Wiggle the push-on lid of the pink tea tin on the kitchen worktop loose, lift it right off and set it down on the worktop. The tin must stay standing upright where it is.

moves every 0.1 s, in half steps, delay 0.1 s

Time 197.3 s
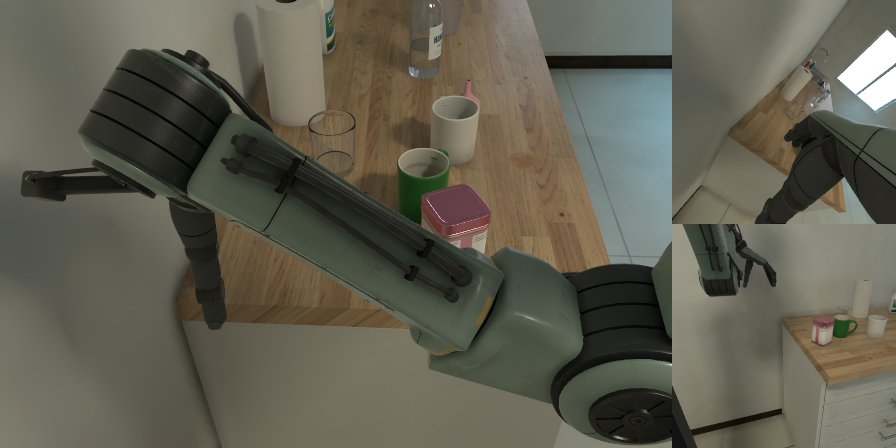C541 R468607362500600500509500600115t519487648i527625649m505626650r484626645e544591318

hold
R511502508500498503500t500503501i500496501m500496500r500496500
R530504523499496504500t500505501i500495501m500495500r500495500
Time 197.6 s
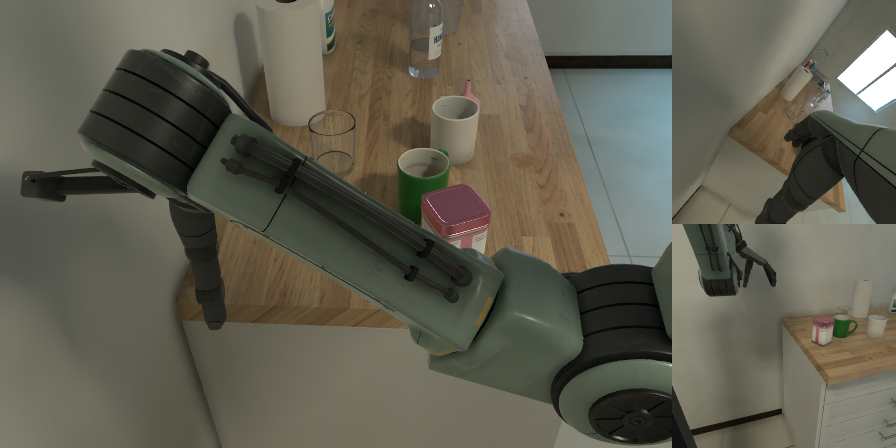C541 R468607362500600500509500600115t519487648i527625649m505626650r484626645e544591318

R551508538500492507500i500495501m500495500r500495500
R569510552500490510500t500505500i500496500m500495500r500496500
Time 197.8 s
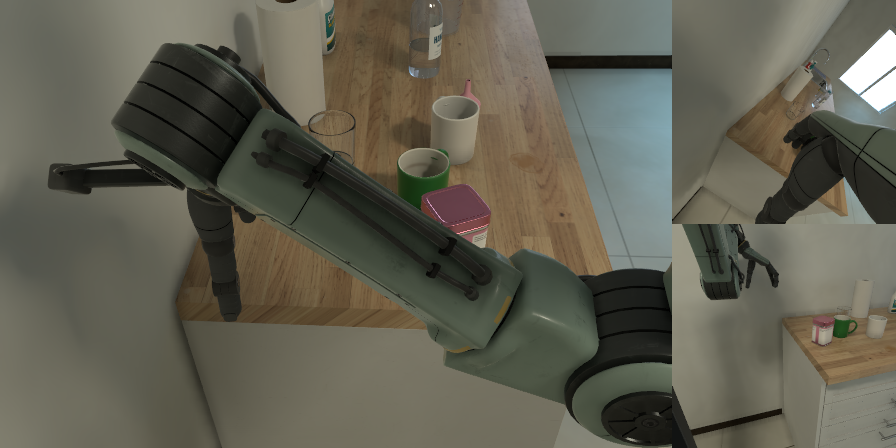C541 R472608365498600500507500600111t520491649i527620650m505622650r484622645e547593318

R578512559500488510500t500505501i500498500m500499500r500497500
R580512560502488511500t500513502i500494501m500497500
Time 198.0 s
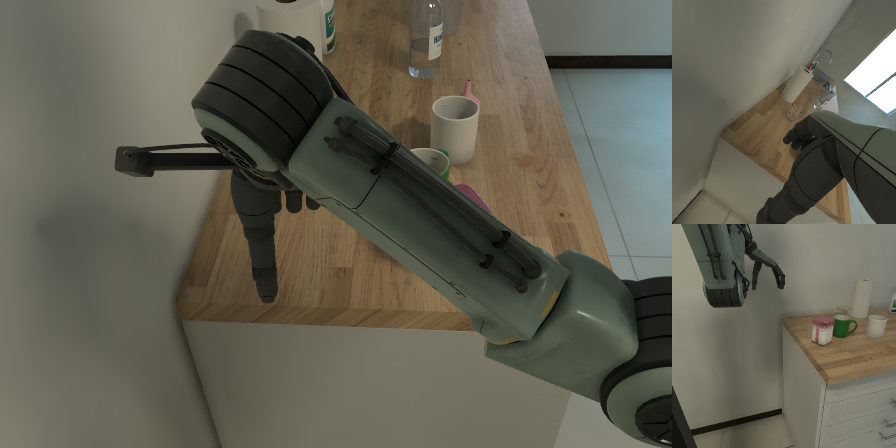C541 R480609371493600500502501600106t520494649i527618650m505619650r484620645e555597320

R577512558502488511500t500501500i500501500m500499500
R577512558500488510500t500497499i500501499
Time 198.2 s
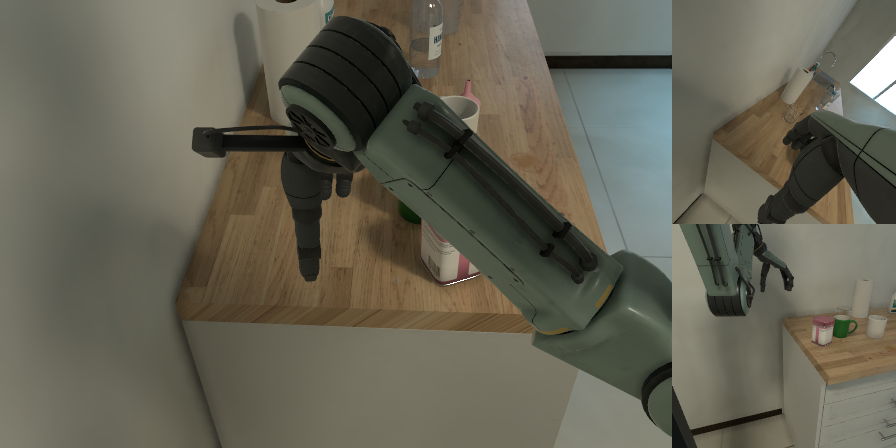C541 R489610378489599499497500600098t520500650i527616651m505618650r484619645e564601321

R578514559500490510500
R578514559502490511500
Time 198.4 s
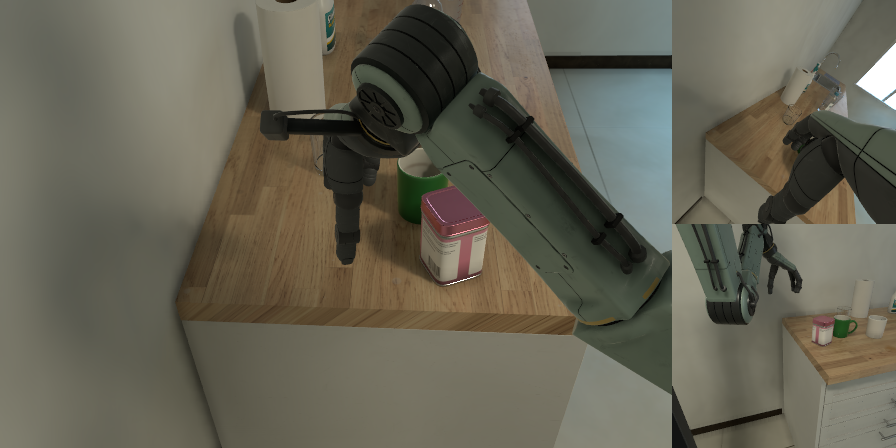C541 R498612384485599498492501600102t519496649i527617650m505618650r484619645e573604321

R577512560502488511500t500499500
R577512558502488511500
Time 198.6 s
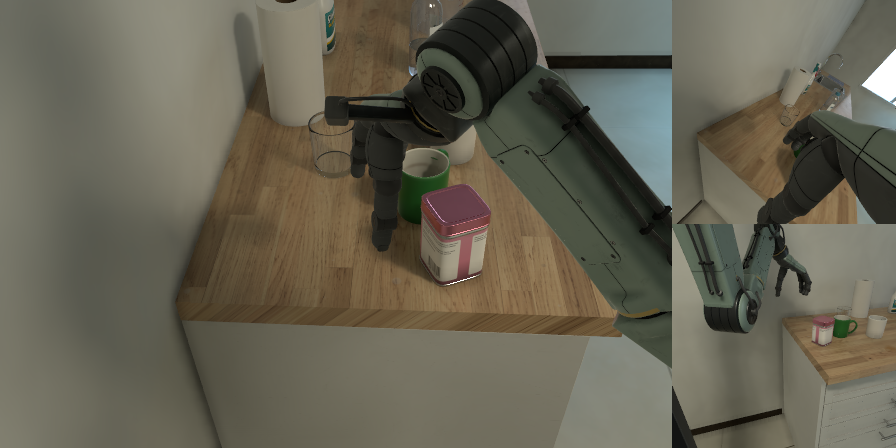C541 R506613391481598498488500599104t519495649i527618650m505618650r484619645e581606321

R575516556502490511500
R572520557501490508500
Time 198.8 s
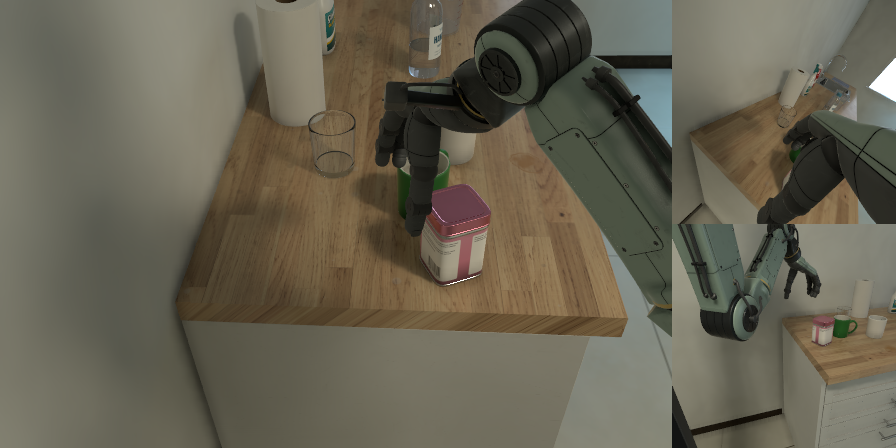C541 R515615397476597497483499599104t519494649i527618650m505618650r484619645e587607320

R572524557501490508500
R572530557502490511500
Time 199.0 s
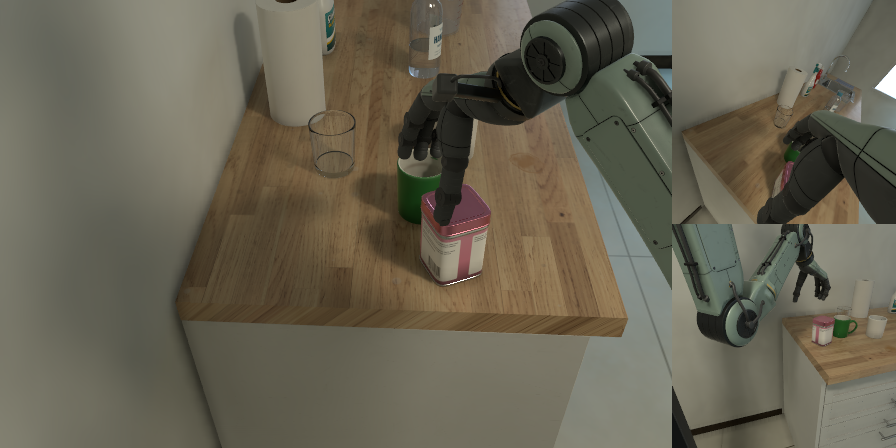C541 R522617404473596496479498598104t519494649i527618650m505618650r484619645e591607318

R574534555502488511500
R574536555502488511500
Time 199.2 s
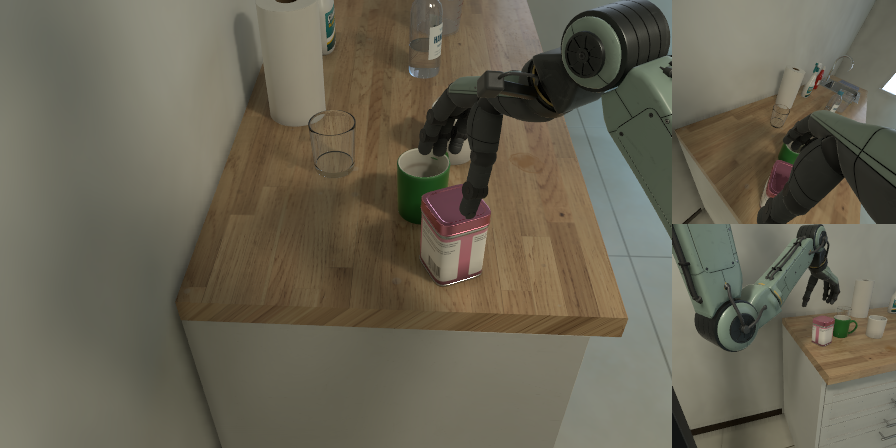C541 R530620410469595494474497597104t519494649i527618650m505618650r484619645e594608317

R566532549501492508500
R550524537501494506500
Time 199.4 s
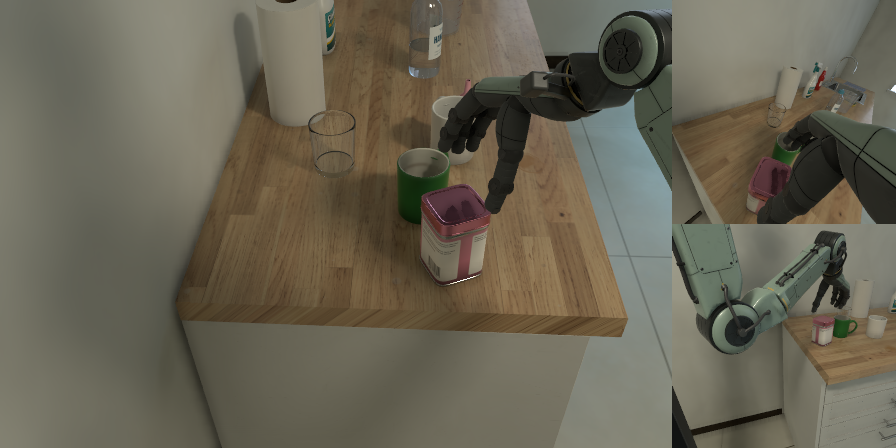C541 R538624416465594493470496595104t519494649i527618650m505618650r484619645e596608317

R530514523502496504500
R511506508
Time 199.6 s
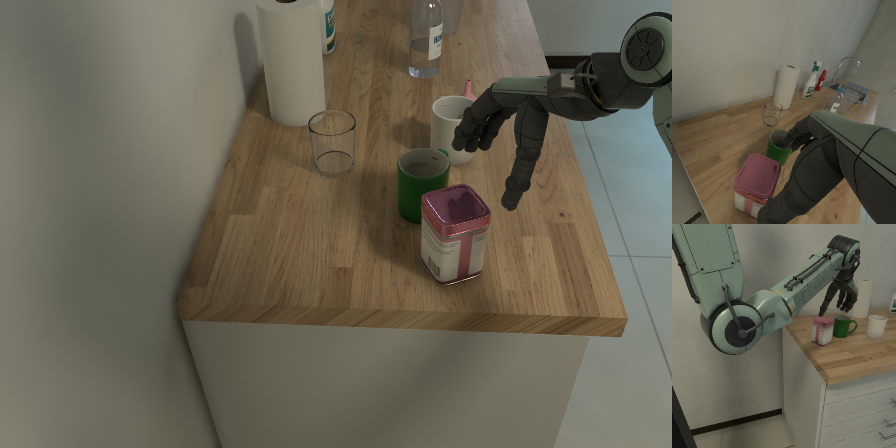C541 R543626419463593492468495595104t519494649i527618650m505618650r484619645e597608319

R502502501500500500500
R498500499
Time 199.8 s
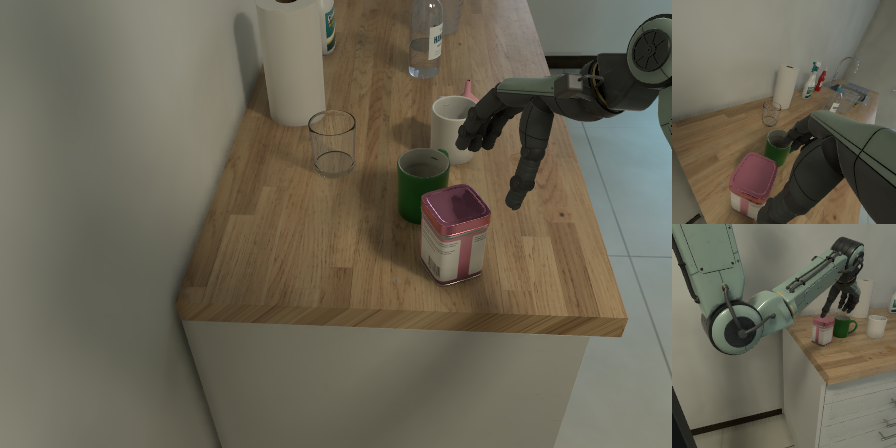C541 R544627420463592493468494594104t519494649i527618650m505618650r484619645e597608319

hold
R494510498t500503500i500495500m500496500r500496500
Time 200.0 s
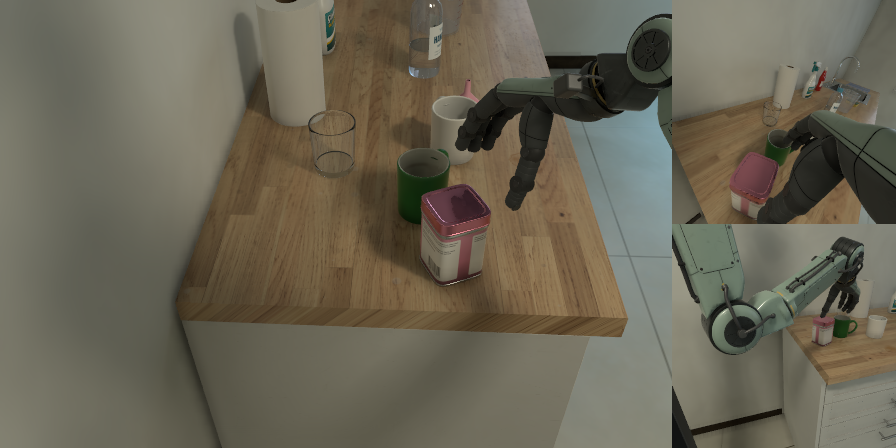C541 R544627420463593492467495594104t519494649i527618650m505618650r484619645e597608319

R482526494t500505500i500493500m500495500r500495500
R473538490i500493500m500495500r500495500
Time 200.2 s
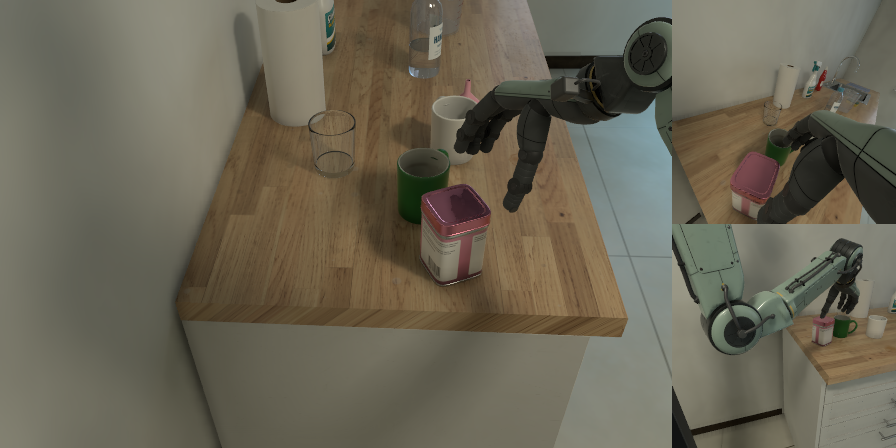C541 R543629420463593492468495594100t519496649i527615650m505616650r484617645e597608319

R468546489t500504500i500493500m500495500r500495500
R468550489t500504500i500493501m500495500r500495500
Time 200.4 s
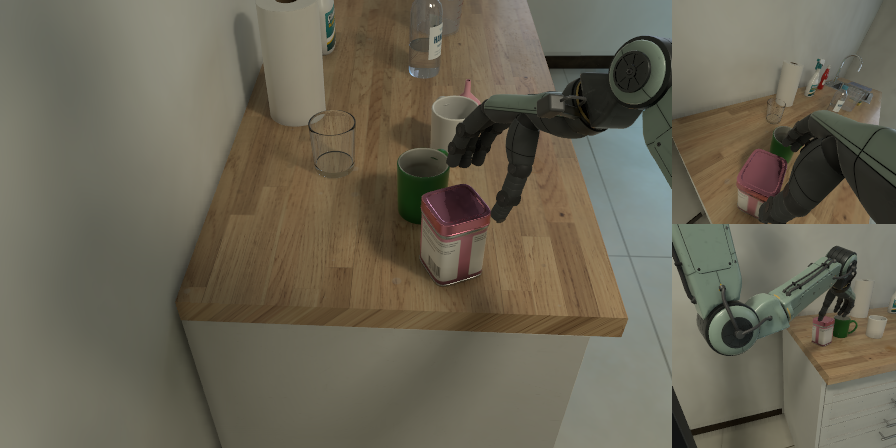C541 R539633419463593492467495594094t520499649i527611650m505613650r484614645e597608317

R467550488500500500500t500504500i500493500m500495500r500495500
R470544490t500504500i500494500m500495500r500495500
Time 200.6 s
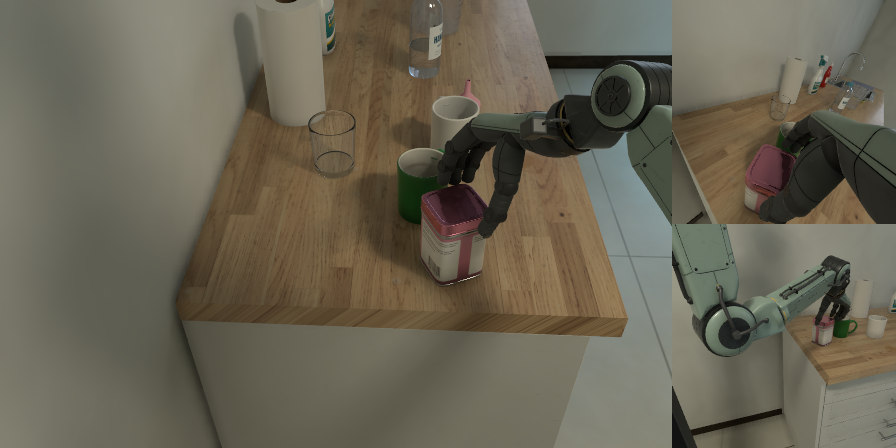C541 R536639417463593492467495594087t520502649i527606650m505610650r484610645e597608316

R479534492t500504500i500501500m500495500r500495500
R486520495t500504500m500495500r500495500
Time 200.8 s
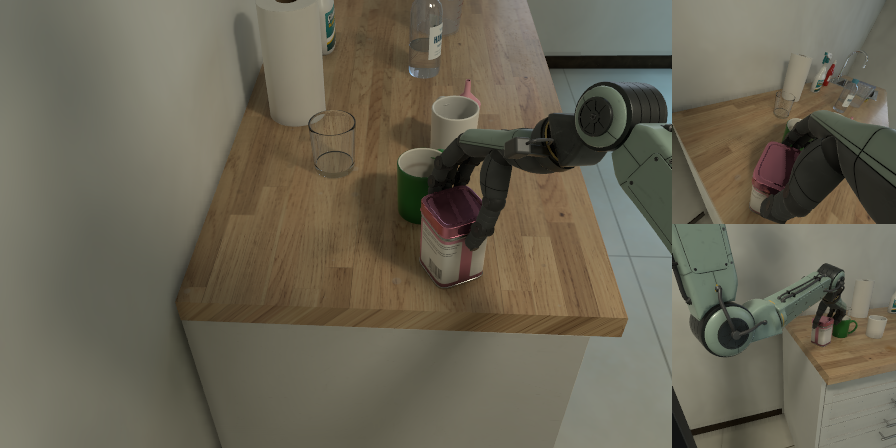C541 R532644416463593492467495594082t520504649i527603650m505607650r484607645e597608315

Rt500504500i500503500m500495500r500495500
Rt500504500m500495500r500495500
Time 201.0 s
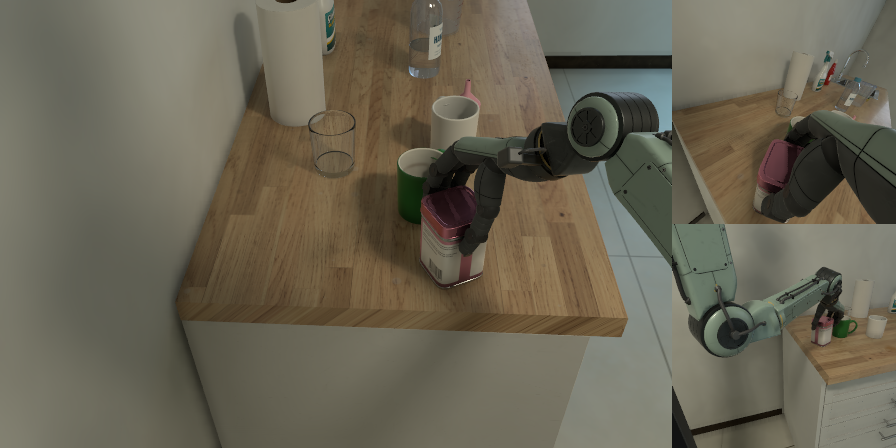C541 R531645416463593492467495594080t520506649i527606650m505604650r484604645e597608314

Rt500504500m500495500r500495500
Rt500499500m500495500r500495500
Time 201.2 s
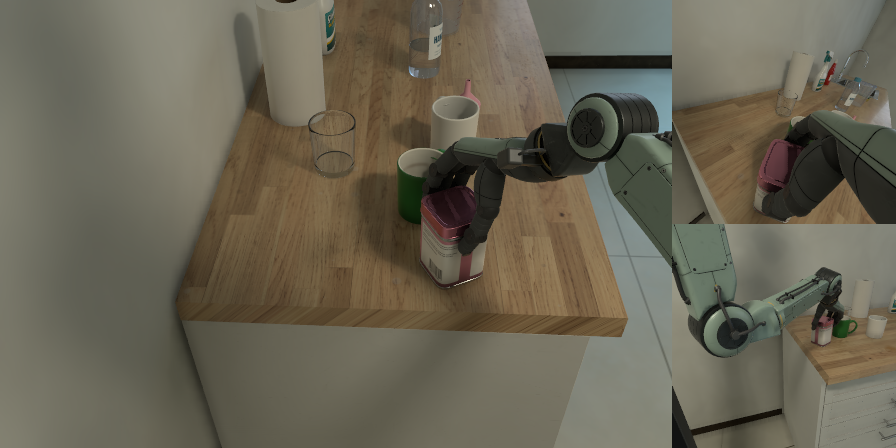C541 R531645416463593492467495594077t520508649i527607650m505601650r484601645e597608314

R500500500t499500500i500499500m499500500r500497500
Rt500513499i500492500m500497499
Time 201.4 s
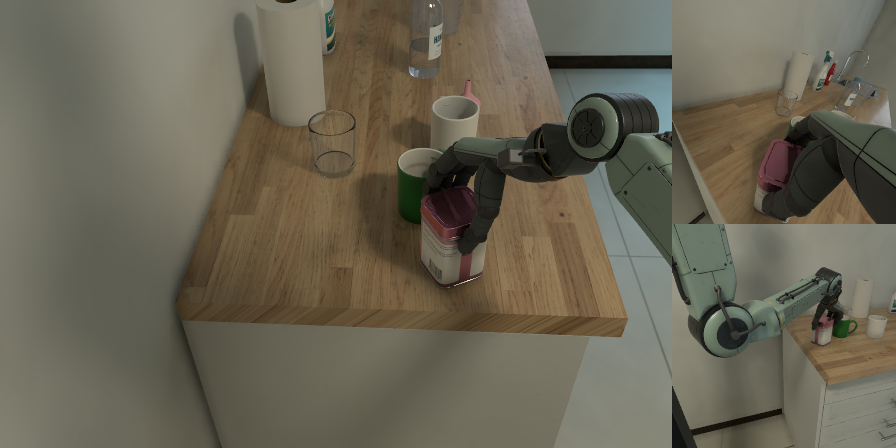C541 R531645416463593492467495594076t520508649i527607650m505600650r484599645e597608314

Rt501527498i500485500m500494499
R502502501499500504500t502535495i500481499m501491498r500495500
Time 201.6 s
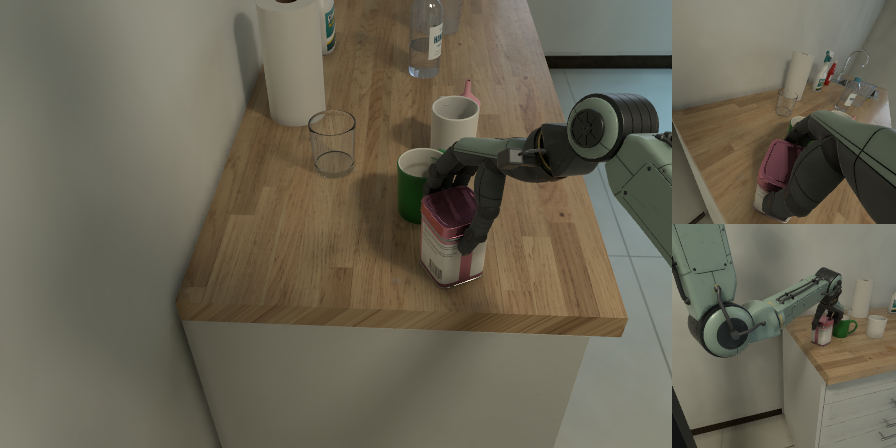C541 R531645416463593492467495594072t520510649i527602650m505600650r484598645e597608314

R500506503497500510500m500489498
R503508502498500513500t501534495i500481499m500485498
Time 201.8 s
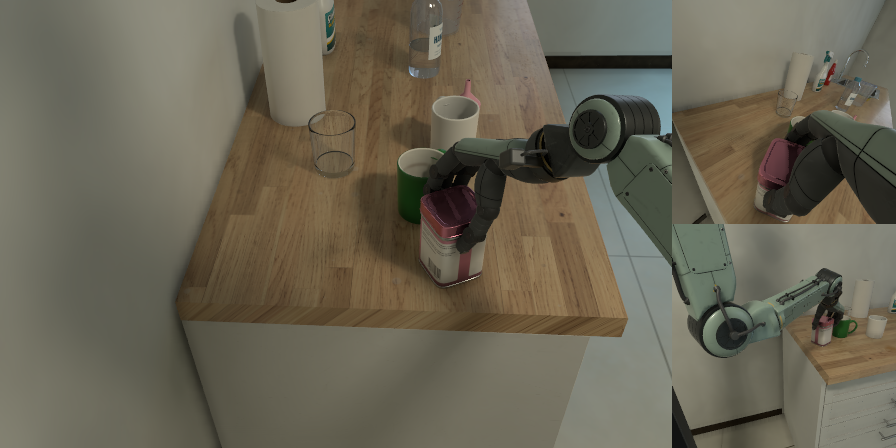C541 R531645416461592492467494594069t520512649i527601650m505600649r484598645e598608314

R502510501498498509500t501534494r500494499
R500510500500500500500t499534494
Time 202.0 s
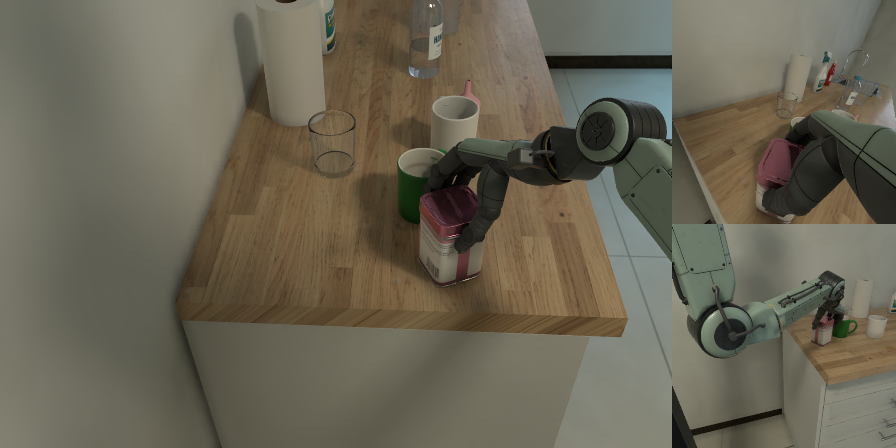C541 R531646416457590491467493594069t522512649i528601650m505599649r484597645e598608314

R498510499502500491500i499482498m501487498r500494499
R498508499504500488500
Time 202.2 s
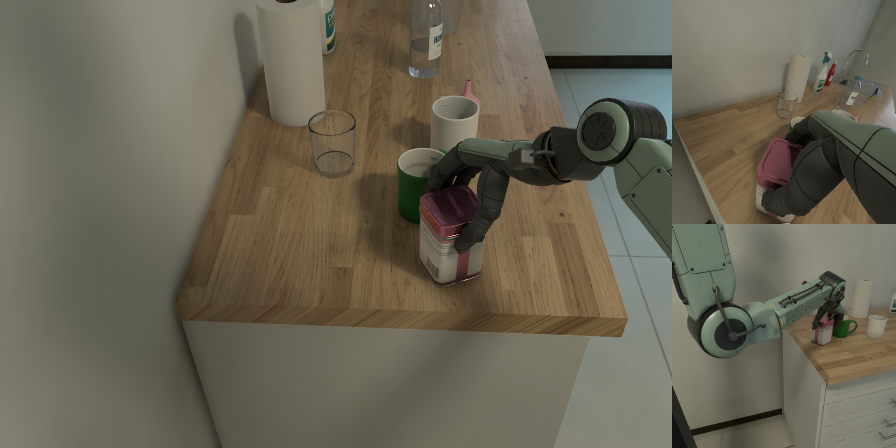C541 R531646416458590492467493594068t522512649i528600650m505598649r484596645e598608314

R498508499504502488500
hold
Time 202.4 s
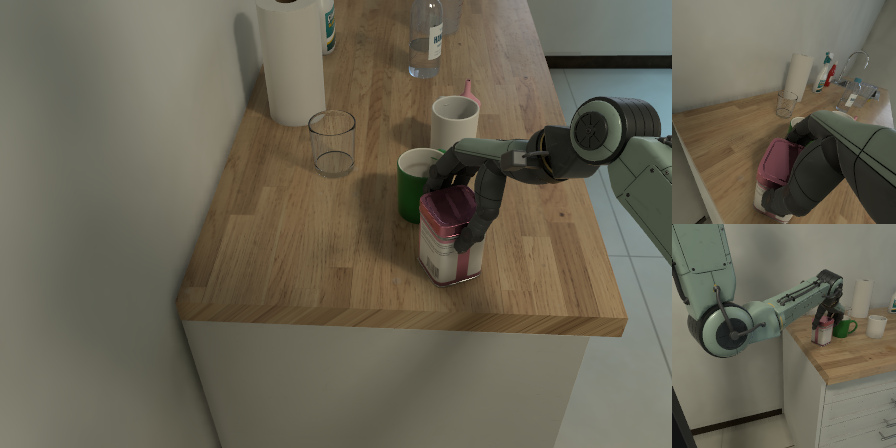C541 R531646416462592493467493594068t522512649i527600650m505598650r483596645e597608314

R500510500501500506500
R502512501500498513500t497535494i500484499r501495500
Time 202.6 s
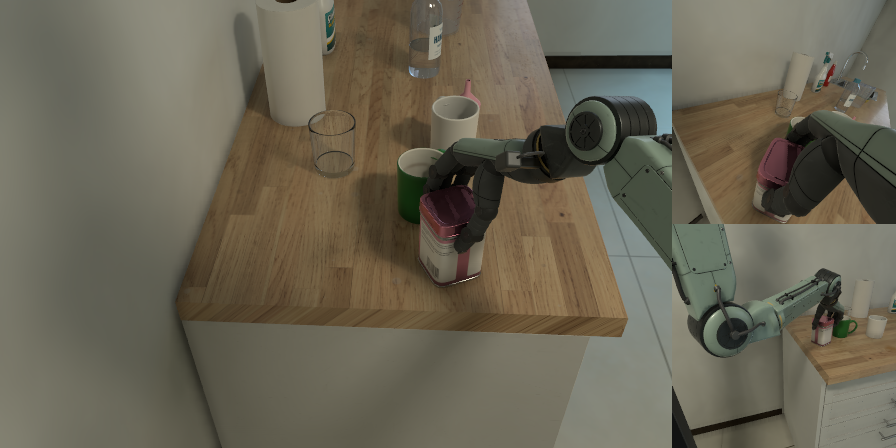C541 R531646416463592493467493594068t522512649i527599650m505598650r483596645e597608314

R500512503500498513500
R499512502500500513500
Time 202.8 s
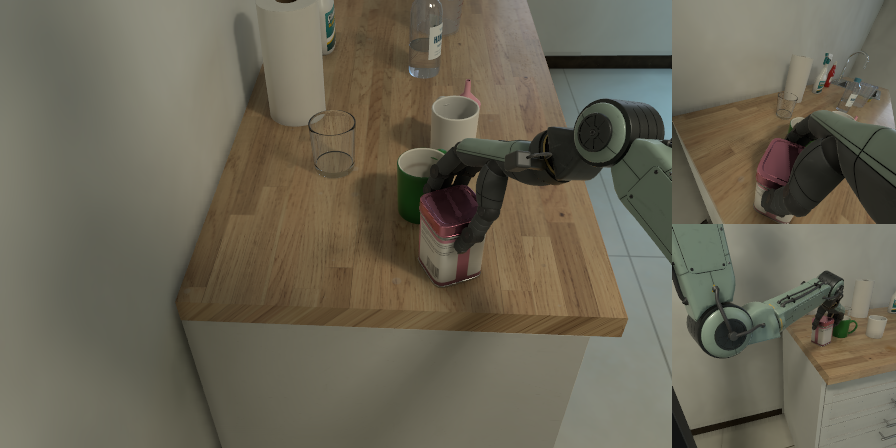C541 R531646417458590493467492594068t523512649i527600650m505598649r484595645e598608314

R499512502500500513500t495535494
R498512503500500513500
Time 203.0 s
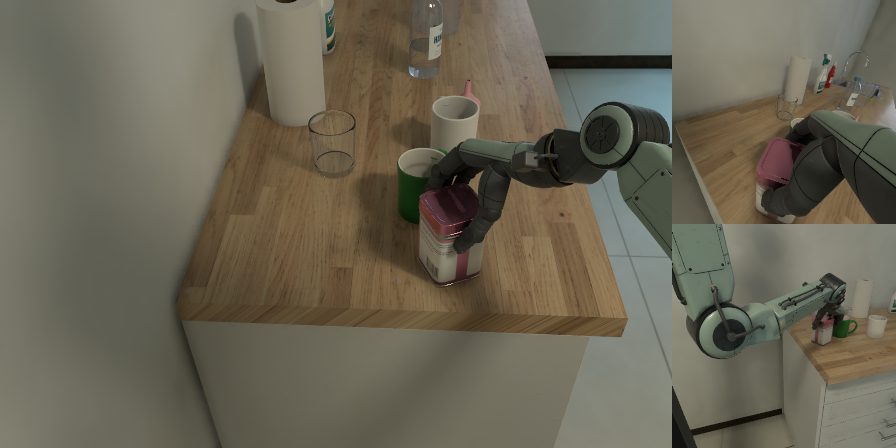C541 R531646417454588492467491594068t523512649i527599650m505598649r484595645e598608313

R498510503503498512500
R498510503503498512500
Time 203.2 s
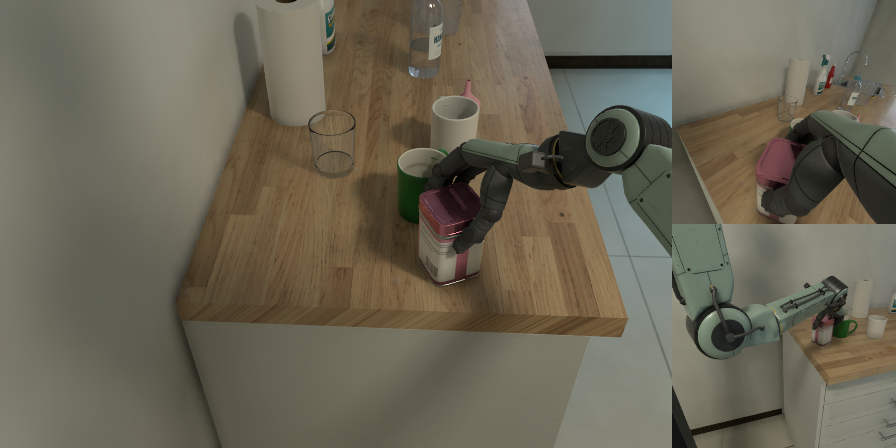C541 R531646417451587492467490594068t523512649i527599650m505598649r484595645e598608313

R498508503502500511500
R498506503502500511500t494535494r501495499
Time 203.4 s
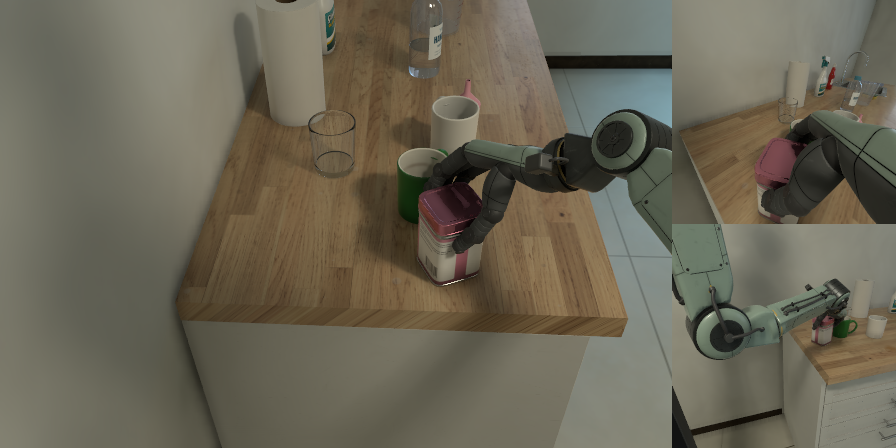C541 R531646417446584491467489594068t522512649i527599650m505598649r484595645e598608313

R498506503503498512500
R499506502503498512500
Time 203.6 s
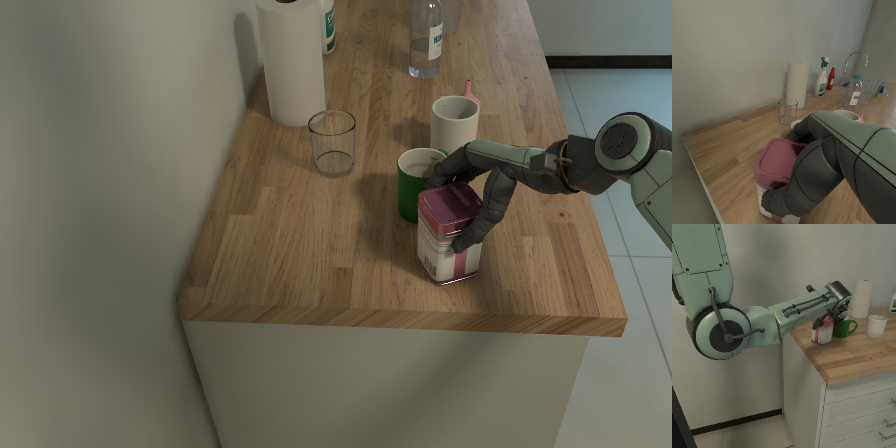C541 R531646417443582491467488594068t522512649i527599650m505598649r484595645e598608313

R499504502502500511500t493535494
R499504502501500508500
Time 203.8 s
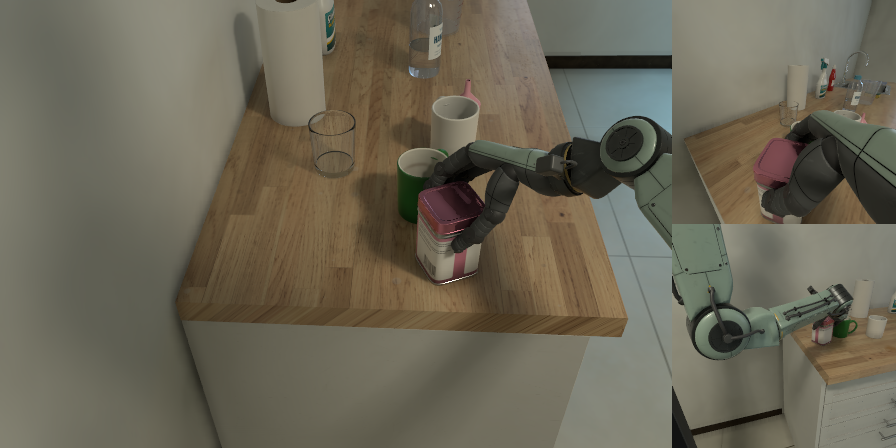C541 R531646417441580491467487594068t522512649i527599650m505597649r484595645e599608313

R499504502504500505500
hold
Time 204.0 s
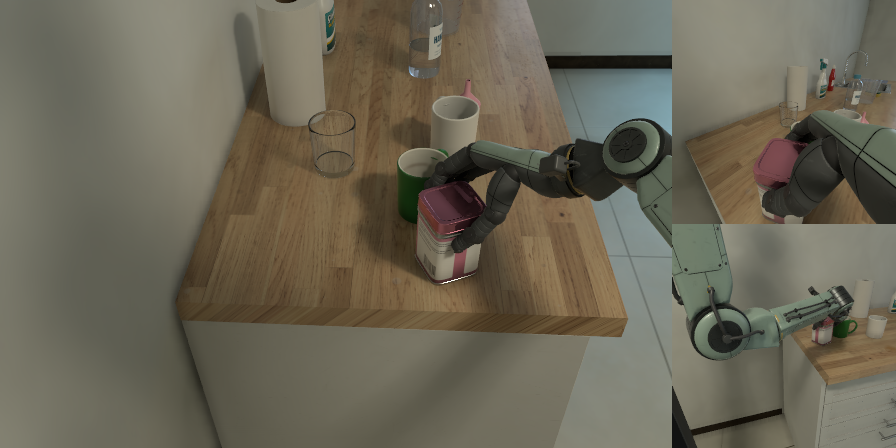C541 R531646417439579490468486594068t521512649i527599650m505598649r484595645e599608313

hold
R496504502502500497500t496518498i500492499m500494499r500498500
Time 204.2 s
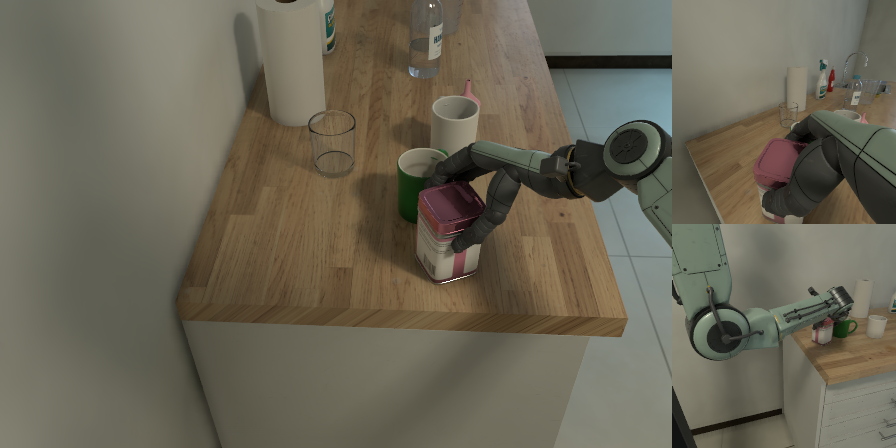C541 R531646417439578491468486594068t521512649i527599650m505598649r484595645e599608312

R496504502504500491500t501500500i500499500m500499500r500499500
R494504501505500484500t500499500i500501500m500501500r500501500
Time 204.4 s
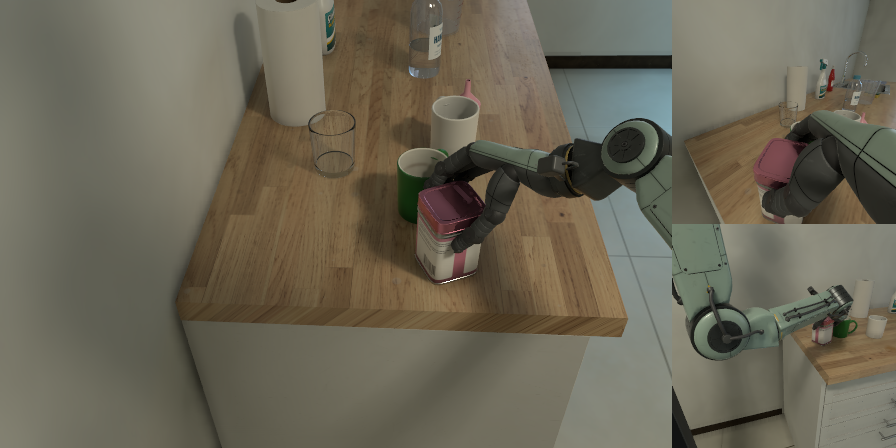C541 R530646417441580491468486594069t521511649i527599650m505598649r484595645e599608312

R494502498505500476500
R494498498504502471500t499500500i500501500m500501500r500502500
